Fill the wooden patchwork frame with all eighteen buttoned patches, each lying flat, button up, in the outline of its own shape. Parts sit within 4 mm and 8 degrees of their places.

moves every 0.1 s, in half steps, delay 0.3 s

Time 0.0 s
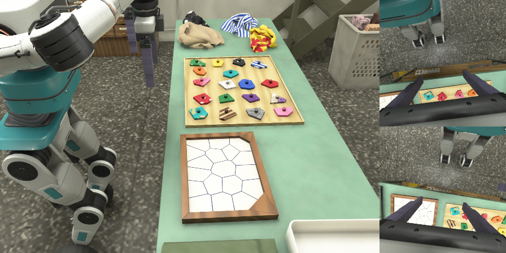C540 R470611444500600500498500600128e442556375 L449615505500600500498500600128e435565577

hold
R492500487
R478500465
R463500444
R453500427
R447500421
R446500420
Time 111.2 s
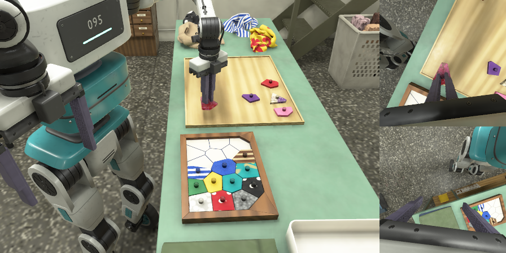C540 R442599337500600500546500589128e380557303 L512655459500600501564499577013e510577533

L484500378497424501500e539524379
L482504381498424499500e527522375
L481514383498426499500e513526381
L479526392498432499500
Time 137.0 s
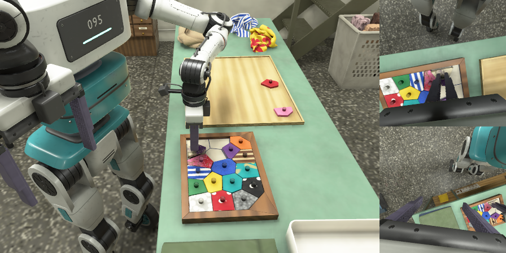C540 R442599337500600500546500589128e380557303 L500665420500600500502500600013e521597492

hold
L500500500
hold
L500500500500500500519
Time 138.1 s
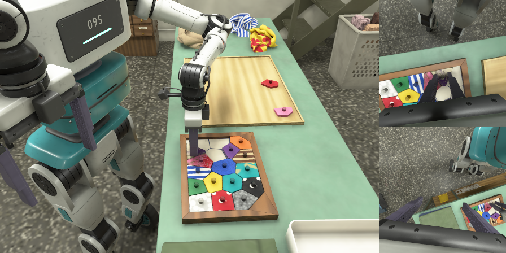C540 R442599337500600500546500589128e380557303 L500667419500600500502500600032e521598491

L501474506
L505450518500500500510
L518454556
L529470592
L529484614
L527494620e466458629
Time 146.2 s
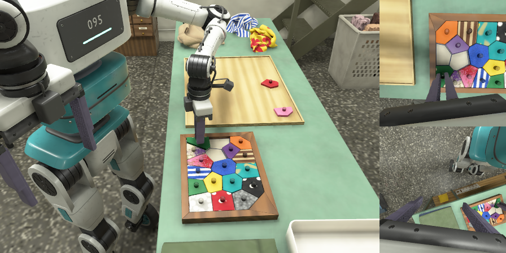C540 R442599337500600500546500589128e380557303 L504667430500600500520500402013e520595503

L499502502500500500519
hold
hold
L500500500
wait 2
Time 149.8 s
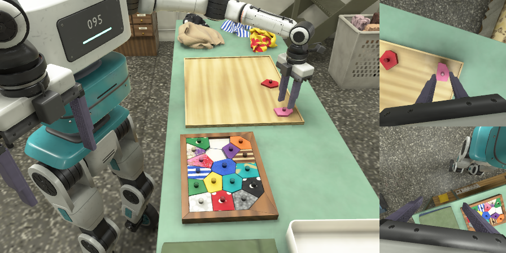C540 R442599337500600500546500589128e380557303 L585664473500600500542500409042e521585510

hold
L500500500
L500500500500500500470
hold
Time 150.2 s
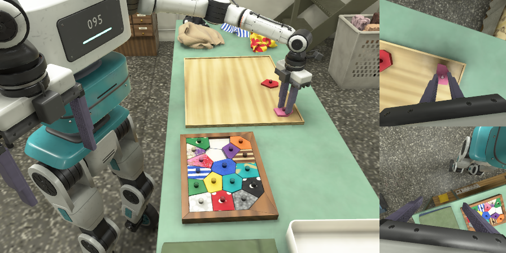C540 R442599337500600500546500589128e380557303 L586668473500600500543500410030e521587509

hold
hold
hold
hold
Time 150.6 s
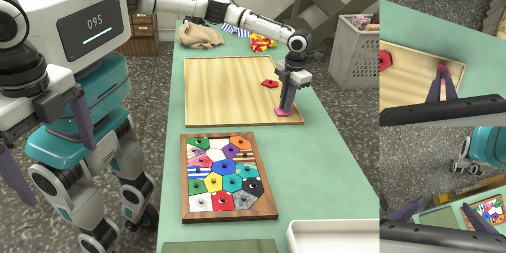C540 R442599337500600500546500589128e380557303 L586668473500600500543500410013e521587509

L497474498
L492448494
L470438480e498468528
L444444462500502500500e495472533
L426464452
L417484448501504503500
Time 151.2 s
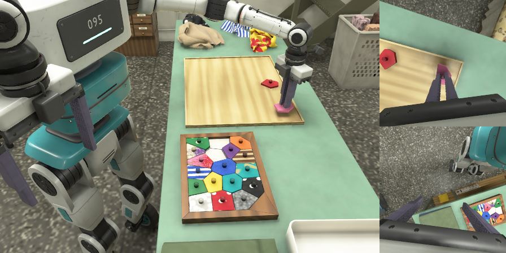C540 R442599337500600500546500589128e380557303 L581658469501600500542500409013e521583513

L413498446
L413500443499502502500
L413502443499502502500
L415500444499504502500
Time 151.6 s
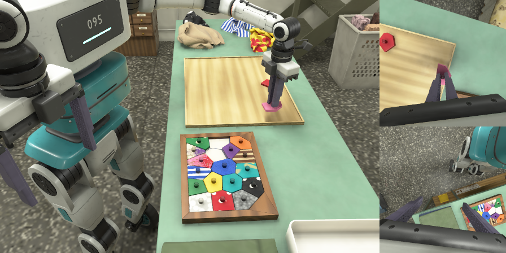C540 R442599337500600500546500589128e380557303 L563655458501600500540500408013e519581518

L415502444501504503500
L415502444
L413502443499504502500e510506471
L415504444
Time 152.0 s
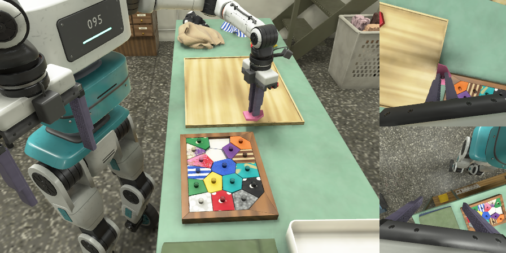C540 R442599337500600500546500589128e380557303 L547655447501600500538500408013e519584517

L418514447500502500500
L424528451501502503500
L450536466499502502500
L474540485
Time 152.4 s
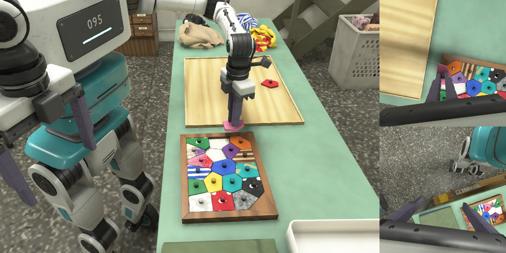C540 R442599337500600500546500589128e380557303 L526657433501600500536500407013e521586510

L492526494
L498510499
hold
hold
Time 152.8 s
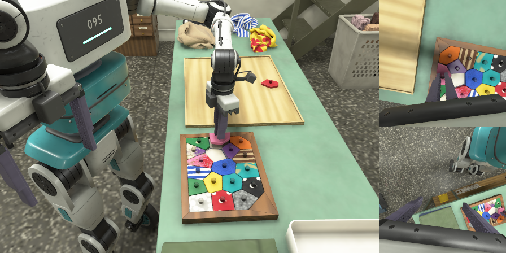C540 R442599337500600500546500589128e380557303 L521663430500600500536500407013e521591505

hold
L500506500500502500500
L500514500
L500516500
L501514503
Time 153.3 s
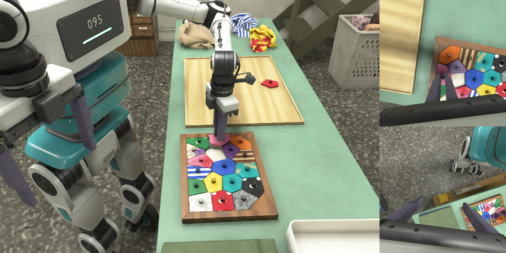C540 R442599337500600500546500589128e380557303 L521664430500600500535500406013e521591505

hold
hold
hold
L500500500500500500519
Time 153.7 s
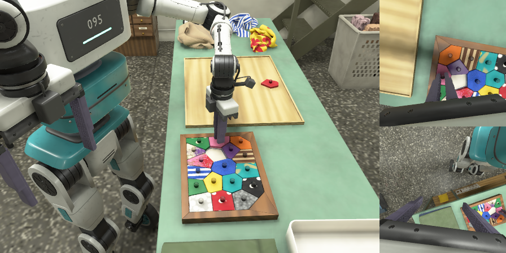C540 R442599337500600500546500589128e380557303 L521667430500600500535500406013e520592506

hold
hold
hold
hold
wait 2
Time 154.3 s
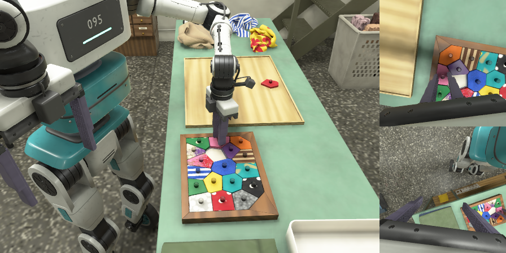C540 R442599337500600500546500589128e380557303 L521667430500600500535500406032e520592506

hold
L504474505
L512450515500498500510
L530452542500494500500
L549468570500488500500
L556486584502486501500
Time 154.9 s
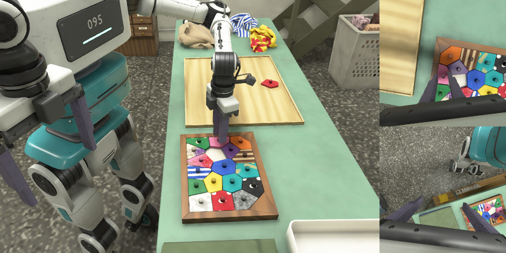C540 R442599337500600500546500589128e380557303 L523660433500600499536499407032e521590507

L560496587502486501500
L560500587500486500500
L560500589500486500500e472476556
L560500589501486498500e472472551
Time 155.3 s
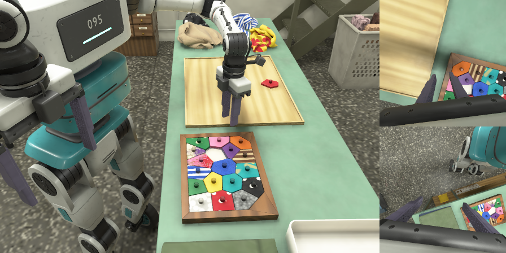C540 R442599337500600500546500589128e380557303 L535657451500600500545500411042e516584522

L560500587501486498500
L560500587500486500500
L560500587500486500500
L561500588501486498500
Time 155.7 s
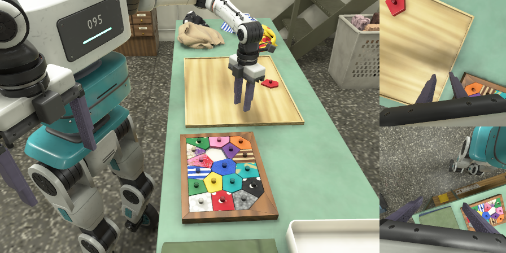C540 R442599337500600500546500589128e380557303 L548657471500600500555500416042e510579533

L560500587501486498500
L560500587500488500500
L561500588500486500500
L561500588501486498500
